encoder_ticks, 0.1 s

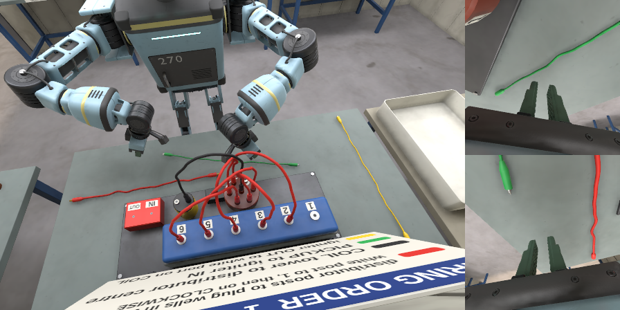R joints 115 35 -109 113 -95 97 -3, 417 -219 85, -5 -40 -92, 99 -15 1, 19. L joints 117 26 -115 90 -87 89 -2, 494 209 66, -12 35 -93, -91 -42 -4, 18. Torso joints 454. Base. Camera 934 92 765, -54 5 -84, 16 99 -4
3358,2444,811,3334,967,3153,2012,19,3381,2347,739,3077,1055,3062,2020,18,454,0,0,2048

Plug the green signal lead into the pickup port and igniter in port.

3348,2414,819,3321,978,3155,2040,19,3402,2382,707,3100,1015,3042,1903,18,454,0,0,2048
